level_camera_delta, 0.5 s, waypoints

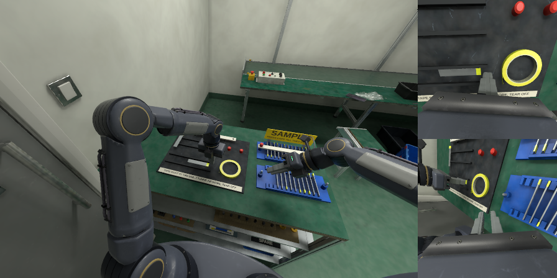R 246 509 343, -64 74 21, 77 62 13, 15. L 15 587 449, 3 100 0, 93 -3 -38, 0. Base. Camera 635, 0 70 72, 100 0 0

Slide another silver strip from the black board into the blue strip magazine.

R499500500500500500500 L476527507500487503500 B500500500
